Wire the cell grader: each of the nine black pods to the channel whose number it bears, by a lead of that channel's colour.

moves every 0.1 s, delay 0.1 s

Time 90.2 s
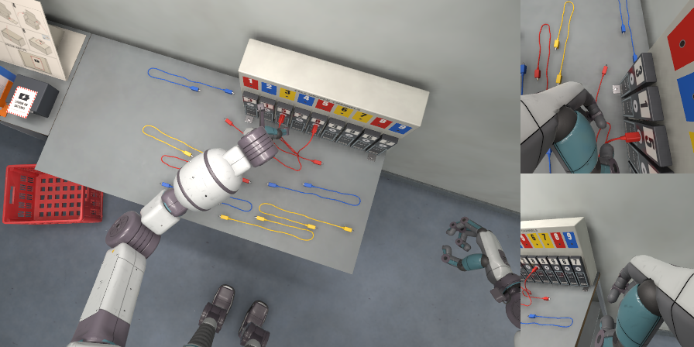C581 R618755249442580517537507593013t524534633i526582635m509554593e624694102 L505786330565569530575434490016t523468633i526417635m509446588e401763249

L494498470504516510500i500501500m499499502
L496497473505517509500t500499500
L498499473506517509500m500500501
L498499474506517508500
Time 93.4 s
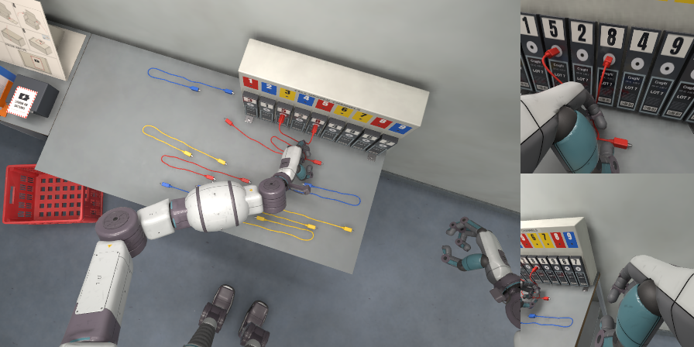C581 R618755249442580517537507593013t524534633i526582635m509554593e624694102 L537815313560580508512500401013t524465633i526418635m509446593e396759252

L515513503500499500500e518504499
L510513501e513504498
L505511500
L503508500
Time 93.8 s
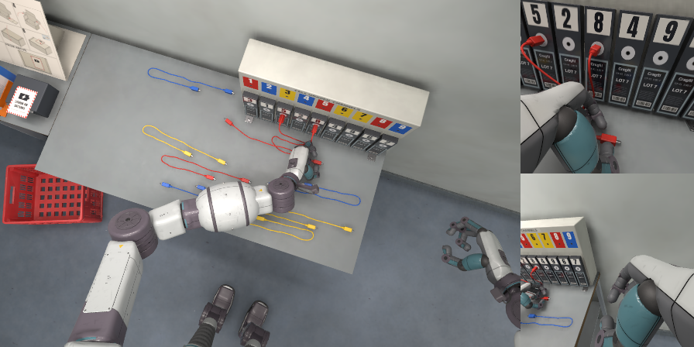C581 R618755249442580517537507593013t524534633i526582635m509554593e624694102 L543821313559580508513500401013t524465633i526418635m509446593e403761251

L500505501
L499504501
hold
hold
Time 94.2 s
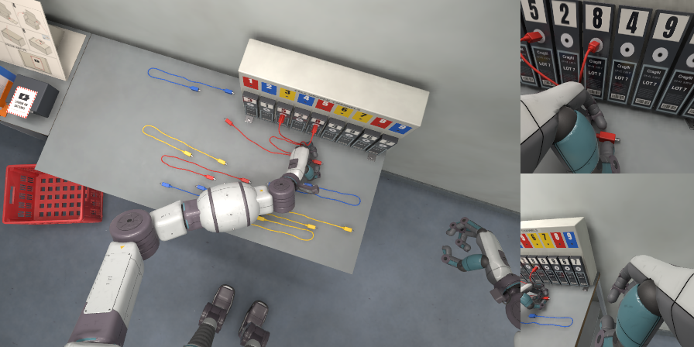C581 R618755249442580517537507593013t524534633i526582635m509554593e624694102 L543821313560580508513500401012t525465633i526418635m509446593e404762251

Lt499500501i500502500
Lt499496501i500505500
hold
Li501505500
Li501505500
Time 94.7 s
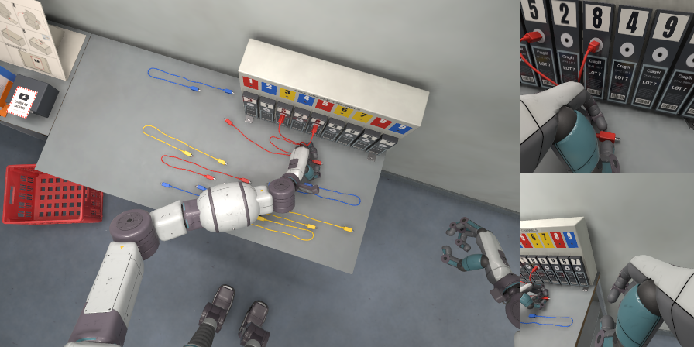C581 R618755249442580517537507593013t524534633i526582635m509554593e624694102 L543821313560580508513500401009t525463633i526422635m509446593e404762251

Lt499498500i501505500
Lt498498500i500505500
Lt499496500i499500500
Lt499499499i500501499
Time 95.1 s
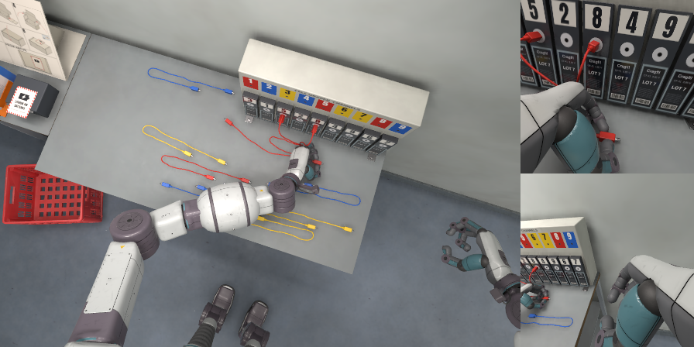C581 R618755249442580517537507593013t524534633i526582635m509554593e624694102 L543821313560580508513500401005t526462633i527427636m509446593e404762251

Lt499497499i501504498m500500498
L499503501t499495498i501506497m500501496
Li501506498
Lm500500496
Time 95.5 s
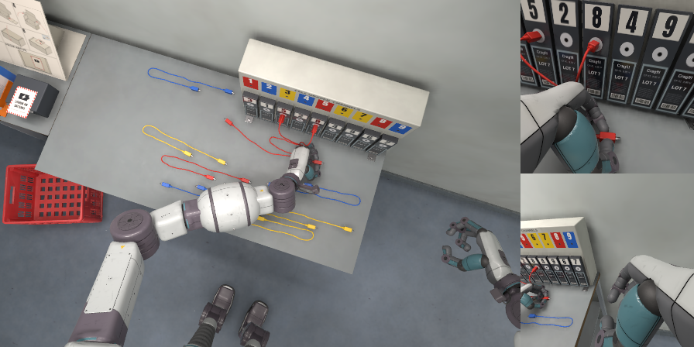C581 R618755249442580517537507593013t524534633i526582635m509554593e624694102 L543822313560580508513500401002t526460632i527429634m509446591e404762251

Lt499495499i501504499m500500496
Li501505498m500500496
Lt499494498m500500496
L499502501m500500496
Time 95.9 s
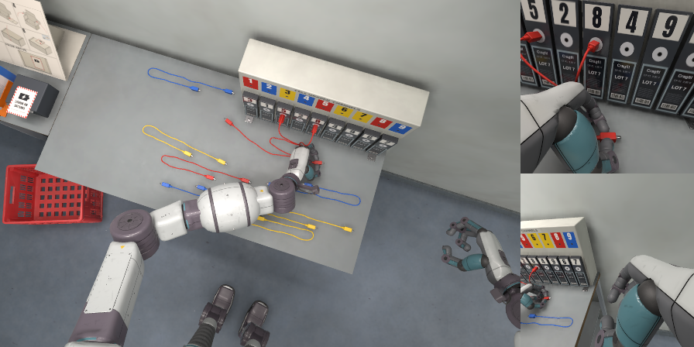C581 R618754249442580518537507593013t524534633i526582635m509554593e624694102 L543822313560580508513500401001t526460633i528430635m509446586e404762251

L499498501
L499494501m500500497
L500489501t499495499i500504499m500499497
L500486500t500497499i500503499
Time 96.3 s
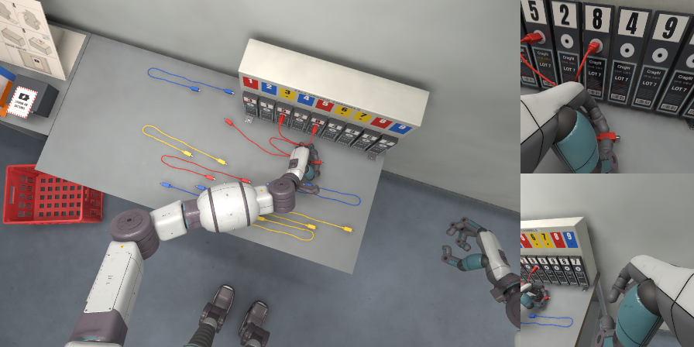C581 R618755249442580517537507593013t524534633i526582635m509554593e624694102 L543821313560580508513500401000t525459633i527430635m509446582e404762251

L500484500m500499500
L500485500t500497499m500499502e497493506
L500490500t500496499
Li501504498m500500501
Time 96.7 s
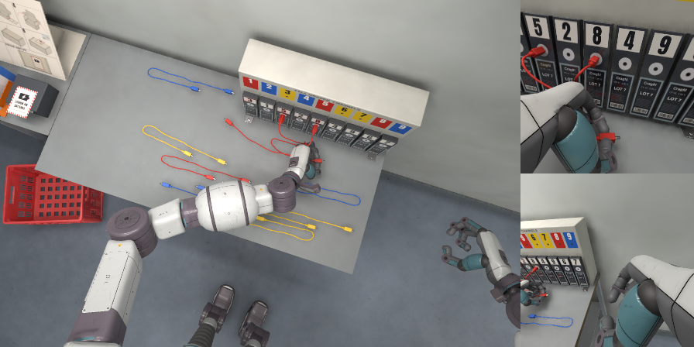C581 R618754249442580518537507593013t524534633i526582635m509554593e624694102 L543814314560580508513500401001t524459633i527430635m509445580e403760253

Lt501495498i501505498m500500499
Lt501494498i501506498m500500498
L500498499t501492497i501508497
L500491497499499500500t501487494i502512493m500500501
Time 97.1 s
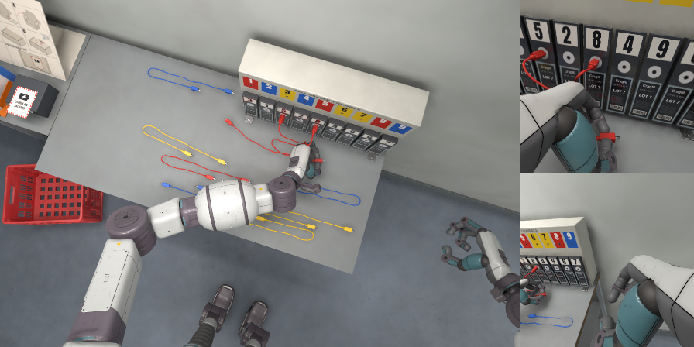C581 R618755249442580517537507593013t524534633i526582635m509554593e624694102 L543813314560580508513500401001t524459633i527430635m509445580e402759253

L500483493498497500500t502483492i503516491m500500501
L499477482497494500500t502482492m500500499
L497476471495490499500e500505495
L490476467492487499500i502517490e499507493
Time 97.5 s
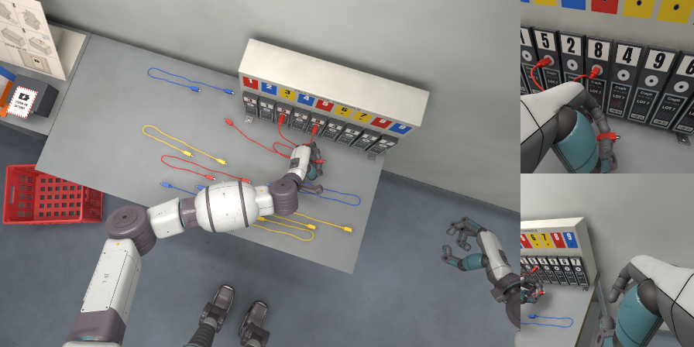C581 R618754249442580518537507593013t524534633i526582635m509554593e624694102 L543807310560580509518498402000t525458633i529431636m509445580e402759253

L484474471491484498500i501517490e498508492
L480475482490483498500e498506494
L479476493490483498500e501503497
L482476504490483498500e505501499
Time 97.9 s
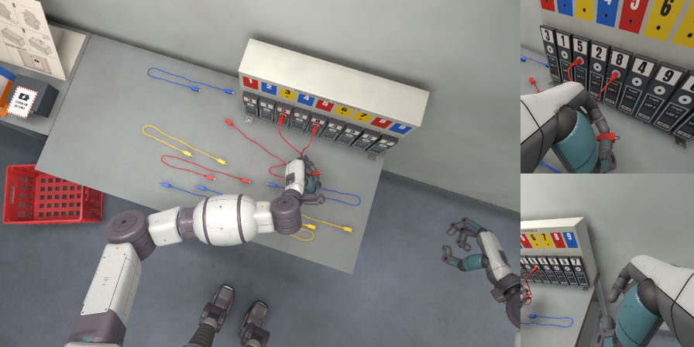C581 R618755249442580518537507593013t524534633i526582635m509554593e624694102 L536796299560579512539485409000t524458634i527431636m509445579e401762250

L485477508490483497500e509500500
L489479510490483497500e513500501
L491479512491483497500e516500502
L494480513491483496500e519500502
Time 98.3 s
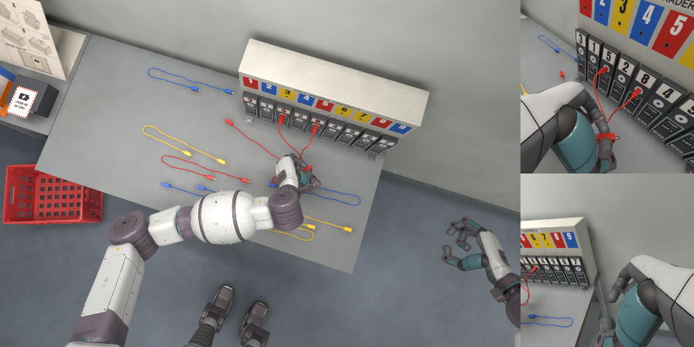C581 R618755249442580517537507593013t524534633i526582635m509554593e624694102 L530786302561578516558471424000t524458634i527430636m509445579e404763249

L496480513491483496500
L497480514491483495500
L499481514491483494500
L500482514492483494500
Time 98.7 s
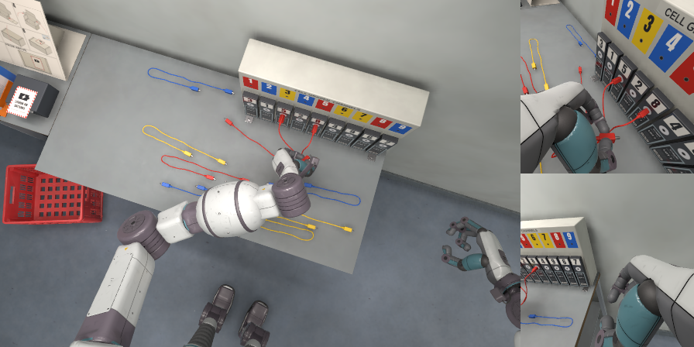C581 R618754249442580518537507593013t524534633i526582635m509554593e624694102 L527777308561576521572457445000t524458634i527431636m509445579e412763250

L503482514493483494500
L505482515493483493500e524495502
L506481517493484492500
L508480520494484491500
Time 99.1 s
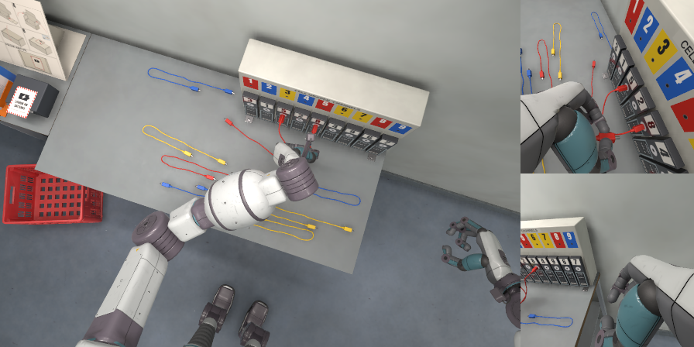C581 R618755249442580517537507593013t524534633i526582635m509554593e624694102 L528770314563573528578445470000t524458634i527430636m509445579e422762250

L511483521495484492500
L513485523497486493500
L514487525498489494500
L512493524499493496500e516488507
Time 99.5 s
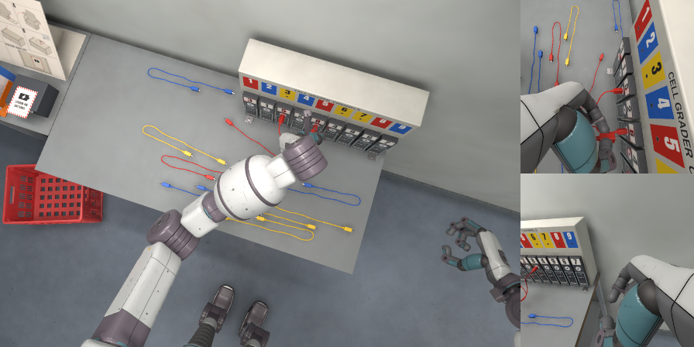C581 R618755249442580517537507593013t524534633i526582635m509554593e624694102 L533761324564567537574434492000t524458634i527430636m509445579e433759250

L509496521e510488509
L504498513
hold
Lt502484492i503516491m500499499
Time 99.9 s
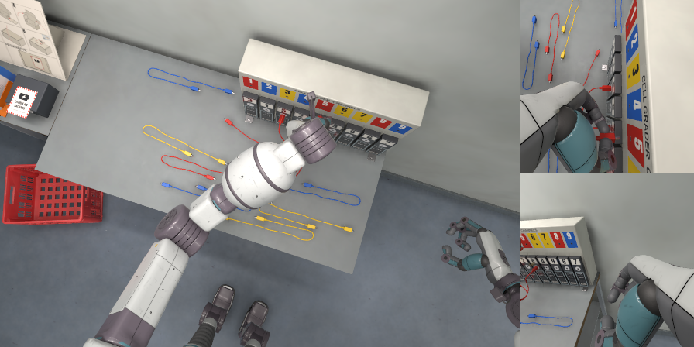C581 R618755249442580517537507593013t524534633i526582635m509554593e624694102 L537759332564566540572431497000t524458634i527430636m509445579e439754253

Lt502488494i503512493
Lt501492496i501509495
hold
hold
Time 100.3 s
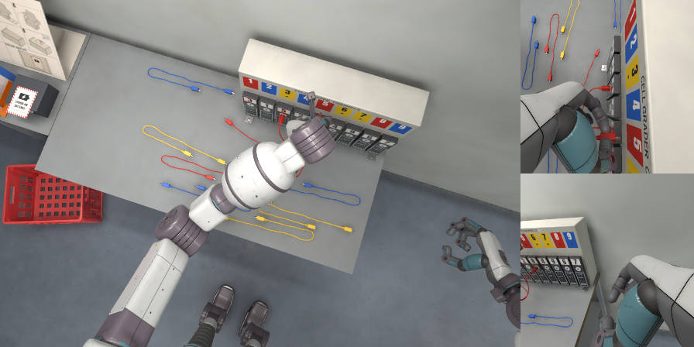C581 R618754249442580518537507593013t524534633i526582635m509554593e624694102 L537759332564566540572431497000t524458634i529431636m509444578e439755253

hold
hold
L501500504500501499500
L503500509500502499500
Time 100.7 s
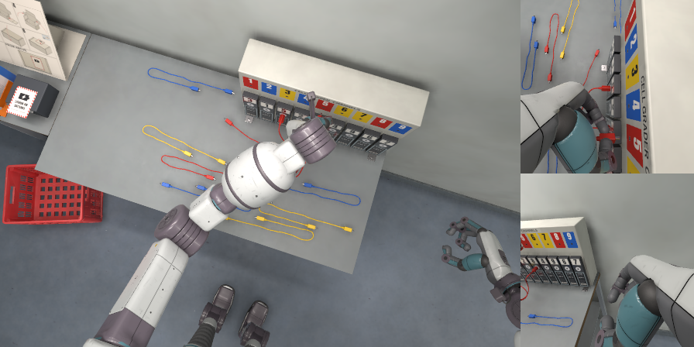C581 R618755249442580517537507593013t524534633i526582635m509554593e624694102 L537759332564565540572431497001t524459634i527431636m509444578e439755253

L503500509
L502499506
L502499505
L502499505
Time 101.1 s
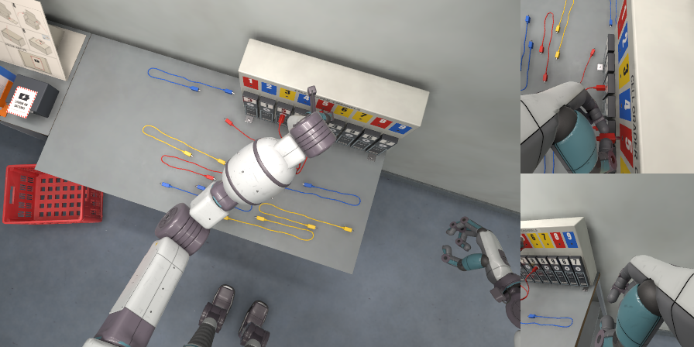C581 R618755249442580517537507593013t524534633i526582635m509554593e624694102 L538759336565565539572431496001t524459634i527431636m509444578e439753254

L502500505
L502500505
L501500504t502489496i502510495
L501501503t502488495i502512494
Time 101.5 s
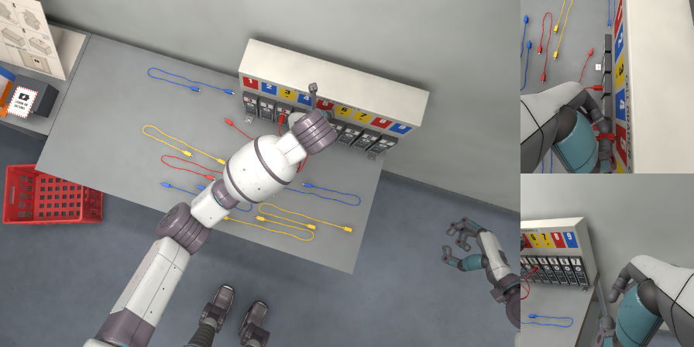C581 R618754249442580518537507593013t524534633i526582635m509554593e624694102 L538759337565565539572430495001t523458633i527431636m509444578e440752255

Lt503486494i503513493
Lt503485493i503515491
Lt504483492i503516490
Lt504483492i501517490
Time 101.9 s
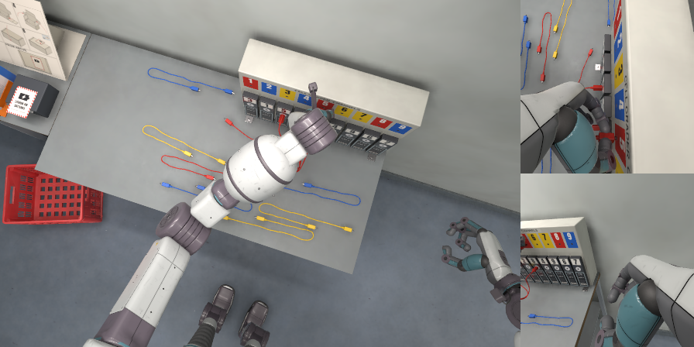C581 R618754249442580518537507593013t524534633i526582635m509554593e624694102 L538759337565565539572430495000t523458633i530431636m509444578e440752255

hold
hold
L500502500501499500500t505480489i503520487m500500501
Lt507472484i505526481
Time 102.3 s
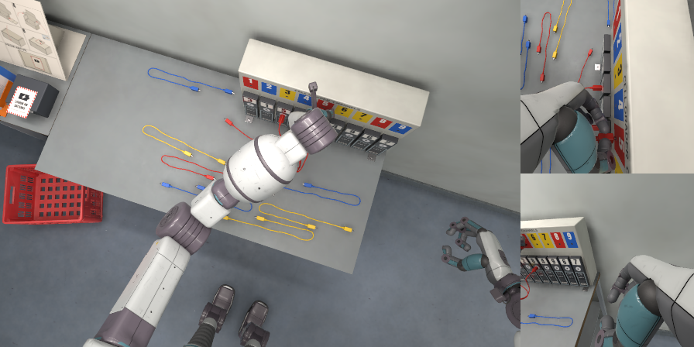C581 R618755249442580517537507593013t524534633i526582635m509554593e624694102 L539759338565565539572430495000t522458633i528431636m509444578e441752255

L501502500501498500500t507471483i505527480
L501502500501498500500i506527480
L501502501
L501501503
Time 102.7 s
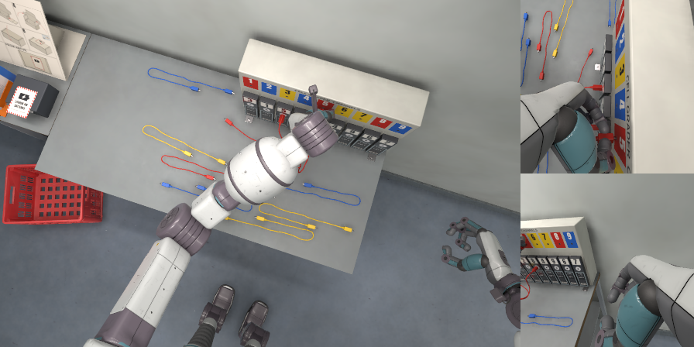C581 R618755249442580517537507593013t524534633i526582635m509554593e624694102 L539759338565564542572430495000t522458633i528431636m509444579e441753254

L501501504500499500500
L501501506
L502501507500500500500
L502501508
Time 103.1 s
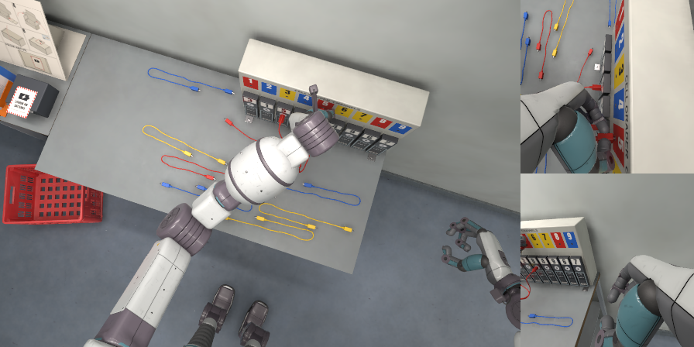C581 R618754249442580518537507593013t524534633i526582635m509554593e624694102 L539759338564563543572430496000t521458633i527431637m509444579e441752254

L502501507
L502501506
hold
hold
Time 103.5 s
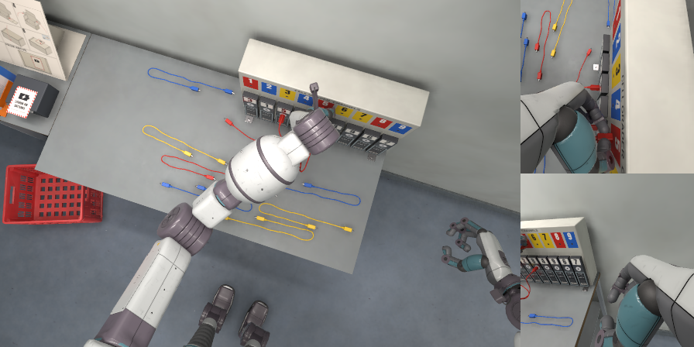C581 R618754248442580518537507593013t524534633i526582635m509554593e624694102 L539759339564564543572430495000t521457633i527430637m509444579e442752255

hold
Rt500499500i500501500 L501501503t507477488i505522485
L500500500t502492497i501508496
Lt500501500i500500501
Li500499500
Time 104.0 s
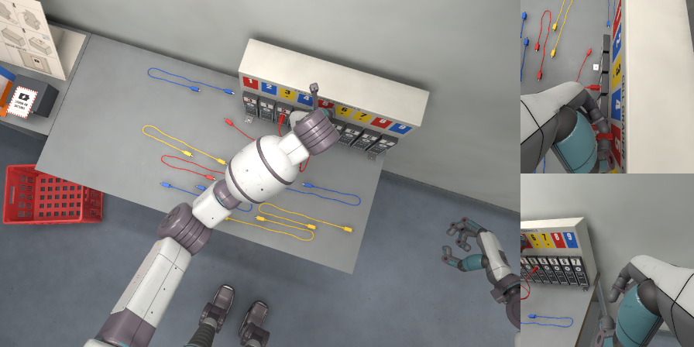C581 R618754249442580518537507593014t524534633i526582635m509554593e624694102 L539759339564563543572430495000t521458633i527431637m509444579e441752255

L500500500t500501500i500499500
L500500499t500501500i500499499
L495498495t501503500i500497499e493501501
L488494491t501507500i499492499m500501504
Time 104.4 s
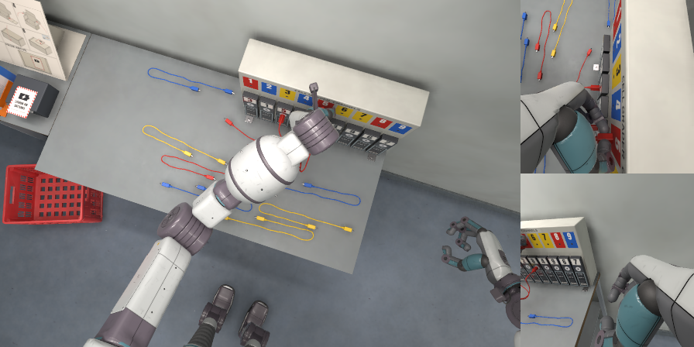C581 R618755249442580517537507593015t524533633i526583635m509554593e624694102 L539759339565563543572430496003t521459633i527428637m509444579e441752255

L478491489t502509501i498488499m500502508
L470490489500501500500t502506500i499492499m500502509
L461491492501506502500t502502500m500501508
R499500501 L456493496502512504500t501499499m500500506e454505505
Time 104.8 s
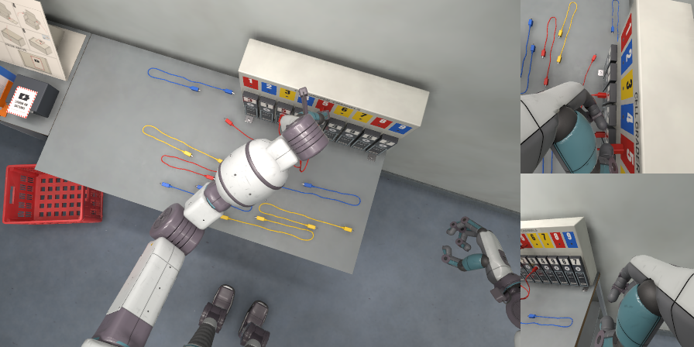C581 R618755249442580517537507593015t524533633i526583635m509554593e624694102 L531755335565563543572430495015t522467634i526418636m509446586e434755254

R491501503 L456495499503516505500t501498500i500501500e449501507
R482503505 L458497500503518505500e450499505
R473505507500501500500 L462498500504518505500m500500501e453498503
R466507508 L465498500504518505500e454497502
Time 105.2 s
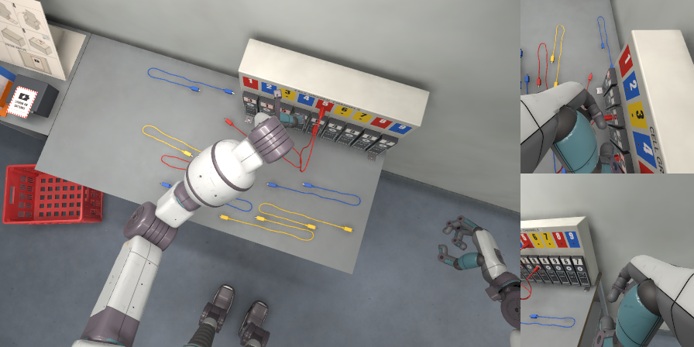C581 R614755250442580518537507593015t524533633i526583635m509554593e624694103 L513753333568566532573436477013t524466633i526418635m509446592e414756256

R458510509501501500500 L468499499504518505500e455496500
R453511510501502499500 L469498500505517504500e456494499
R450512509501502499500 L469499500505517504500
R448513508501503500500 L469501500505518504500
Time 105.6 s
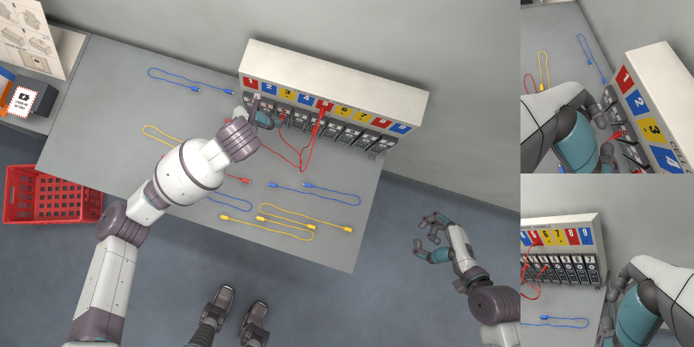C581 R598759254443580519539506592015t524533633i526583635m509554593e624696105 L499753332570569519568443454013t524466634i526418635m509446592e395754256

R448513506501503500500 L470499500506518503500
R448512506501504500500 L471500499506517502500
R449513505501504500500 L471500499506517502500
R448515506501505500500 L471500499506517502500
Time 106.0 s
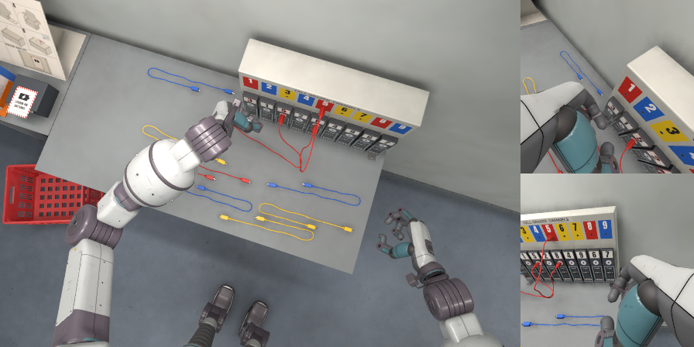C581 R576764256444580523544505590015t524533633i526583635m509554593e624701109 L486753332569572507557451434013t524466634i526418635m509446592e377752254

R449517506501506499500e494528520 L470499499507517502500
R450518508501507499500 L470501498507517502500
R451518509501507499500 L469501498507517501500e456484486
R451520511501508500500 L468500497507517501500
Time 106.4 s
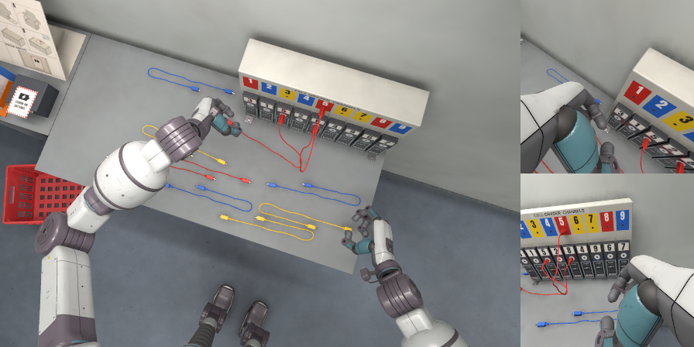C581 R554771259447580528551503586015t524533633i526583635m509554593e621713117 L474753330567574497539461417013t524466634i526418635m509446592e360747249

R453522514501508500500 L467500496507517501500
R454524516501508499500e475548534 L466500496508517501500
R457526519500509499500e471547535 L464500495508517500500
R459529522500509499500e467547536 L462501494508517500500
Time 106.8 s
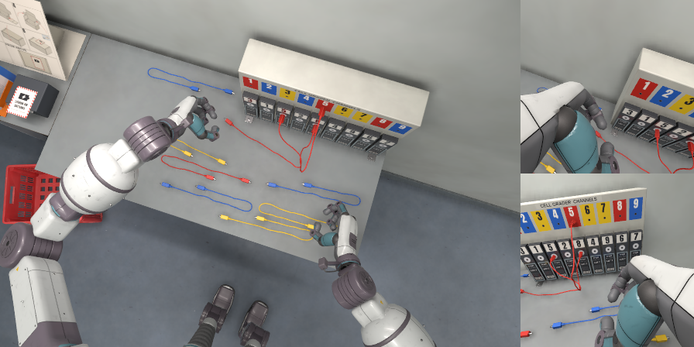C581 R534780265451580535561502580015t524533633i526583635m509554593e613733130 L460753328564576489517471406013t524466634i526418635m509446592e342739242

R462531524501509499500e464545535 L459501492508517500500
R465533525501509499500e462542532 L458502490508516500500
R472531524501507499500 L459501489507514499500
R478528522500506499500 L462501488506512499500
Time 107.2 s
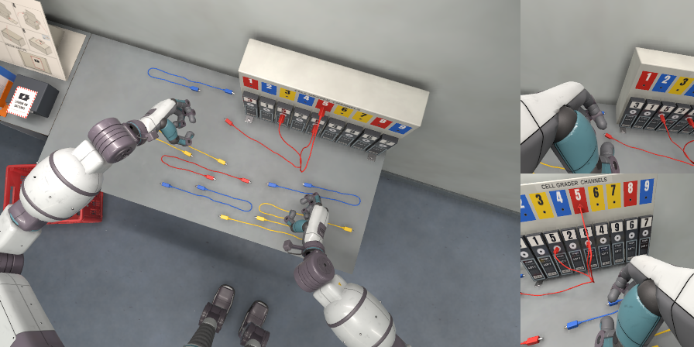C581 R518792275456579542570502571015t524533633i526583635m509554593e598751144 L443754325559579483494483402013t524466634i526418635m509446593e324727231

R483528519500505499500 L465503487504510499500
R488525517500504499500e478517515 L472501487503507499500e475463481
R491524514500503499500e483512512 L476500487503506499500e482481481
R493522512500502499500e485510509 L479501486502504500500e491507477
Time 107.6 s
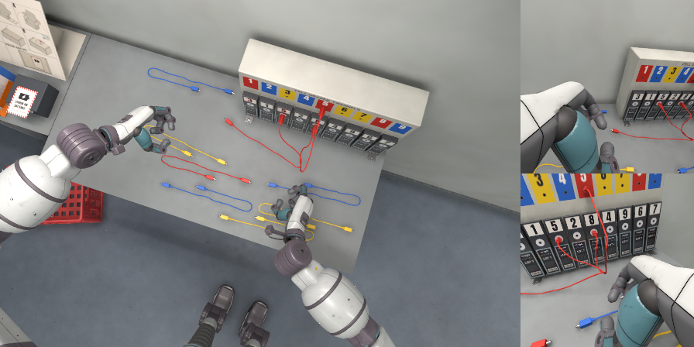C581 R510803284460580545575501566015t524533633i526583635m509554593e586761152 L428755319558579481479491403013t524466634i526418635m509446593e310712221

R494523508e487510505 L481503485e495521475
R496517505e491507502 L485501488
Re496503501
L499499499
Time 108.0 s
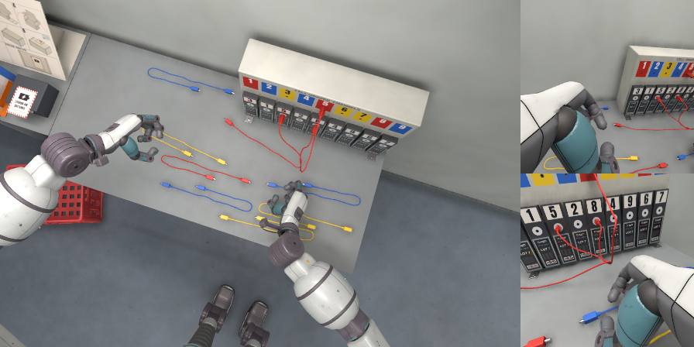C581 R507812288461580545576501565015t524533633i526583635m509554593e581765155 L420755314557580480476493403013t524466634i526418635m509446593e307716212

R501501500
L500501500
hold
R498500502500501500500
